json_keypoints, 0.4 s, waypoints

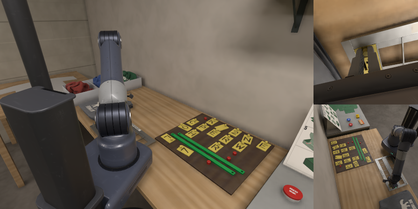R 454 303 32, 0 6 -100, -40 -91 -6, 11. Base. Camera -352 -372 625, 80 40 -45, 44 -90 -1
{"arm": {"points": [453.7, 295.7, 152.1, 460.2, 317.2, 33.2, 447.8, 288.9, 31.4]}, "base": [0.0, 0.0, 0.000]}

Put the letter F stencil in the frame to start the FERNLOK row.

{"arm": {"points": [455.0, 302.9, 148.7, 459.7, 314.8, 28.7, 449.3, 290.6, 28.8]}, "base": [-0.1, 0.1, 0.000]}
